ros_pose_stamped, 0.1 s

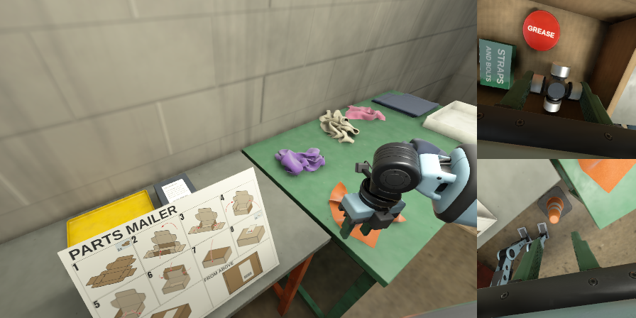R 355 -341 166, 0 0 -100, -1 -100 0, 43. L 152 537 52, 13 4 -99, 32 -95 1, 66. Base. Head -10 40. Camera 120 -14 635, 75 -13 -64, -17 -98 0
right_pose: {position: {x: 0.3549, y: -0.3413, z: 0.1657}, orientation: {x: -1.000, y: 0.004, z: 0.002, w: 0.000}}
right_gripper: {position: 0.0433}
left_pose: {position: {x: 0.1520, y: 0.5373, z: 0.0524}, orientation: {x: -0.985, y: -0.161, z: -0.065, w: 0.007}}
left_gripper: {position: 0.0657}
base: {forward: 0.0000, left: 0.0000, turn_left: 0.000}
head: {pan: -0.175, tilt: 0.698}

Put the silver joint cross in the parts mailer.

right_pose: {position: {x: 0.3546, y: -0.3413, z: 0.1654}, orientation: {x: -1.000, y: 0.004, z: 0.002, w: 0.000}}
left_pose: {position: {x: 0.1516, y: 0.5373, z: 0.0231}, orientation: {x: -0.984, y: -0.163, z: -0.066, w: 0.008}}
left_gripper: {position: 0.0572}
base: {forward: -0.0002, left: 0.0002, turn_left: 0.000}
head: {pan: -0.172, tilt: 0.698}
